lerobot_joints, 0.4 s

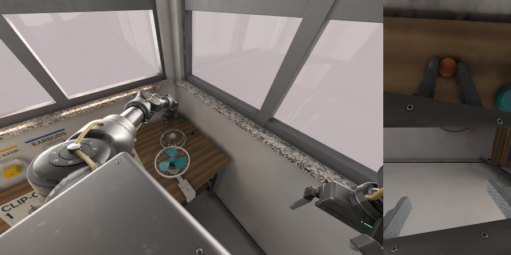R joints 127 23 -107 139 -63 20 -153, 356 -152 336, 0 0 -100, 0 100 0, 110. L joints 71 44 -117 36 -43 -5 -20, 589 687 18, 20 43 -88, 91 -41 0, 25. Torso joints 813. Base. Head 40 45. Camera 113 52 711, 55 45 -70, 64 -77 0
{"right_j1.pos": 126.6, "right_j2.pos": 22.7, "right_j3.pos": -107.0, "right_j4.pos": 139.4, "right_j5.pos": -62.9, "right_j6.pos": 20.3, "right_j7.pos": -153.4, "right_grip.pos": 100, "left_j1.pos": 71.3, "left_j2.pos": 43.7, "left_j3.pos": -116.7, "left_j4.pos": 36.4, "left_j5.pos": -43.3, "left_j6.pos": -5.4, "left_j7.pos": -19.8, "left_grip.pos": 23, "t1.pos": 812.5, "forward.pos": 0.0, "left.pos": 0.0, "turn_left.pos": 0.0, "pan.pos": 39.6, "tilt.pos": 44.7}

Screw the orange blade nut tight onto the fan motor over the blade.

{"right_j1.pos": 126.6, "right_j2.pos": 22.7, "right_j3.pos": -106.9, "right_j4.pos": 139.5, "right_j5.pos": -62.9, "right_j6.pos": 20.2, "right_j7.pos": -153.3, "right_grip.pos": 100, "left_j1.pos": 73.2, "left_j2.pos": 45.6, "left_j3.pos": -116.5, "left_j4.pos": 40.4, "left_j5.pos": -44.4, "left_j6.pos": -7.1, "left_j7.pos": -19.7, "left_grip.pos": 0, "t1.pos": 812.6, "forward.pos": 0.0, "left.pos": 0.0, "turn_left.pos": 0.0, "pan.pos": 39.6, "tilt.pos": 44.7}
